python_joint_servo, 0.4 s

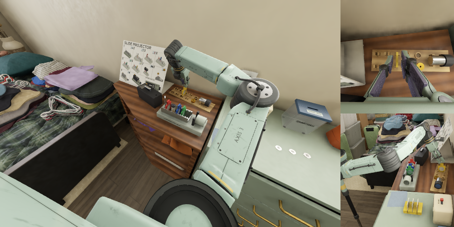R joints 24 106 -86 86 -104 90 80, 865 161 934, 47 -15 -87, -30 -95 0, 20. Torso joints 591. Camera 231 27 1321, 65 24 -72, 34 -94 0
arm.servo_j([0.414, 1.843, -1.505, 1.498, -1.816, 1.562, 1.392])
arm.gripper.move(0.020)
torso.move(0.591)

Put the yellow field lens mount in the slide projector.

arm.servo_j([0.418, 1.806, -1.542, 1.527, -1.852, 1.533, 1.433])
